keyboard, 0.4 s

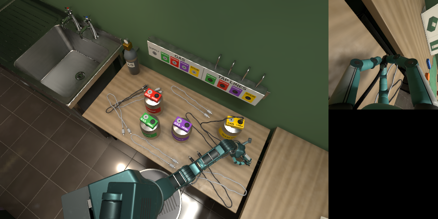R 457 1202 188, 58 66 -48, -29 -38 -88, 13, tips 0 -13 150, 15 9 151, -12 7 150. Base. Camera 1293, -2 91 41, 100 2 0

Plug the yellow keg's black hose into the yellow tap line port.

> d10 r98 w48 k8 q20 l8 x13 middle 0 -1 0
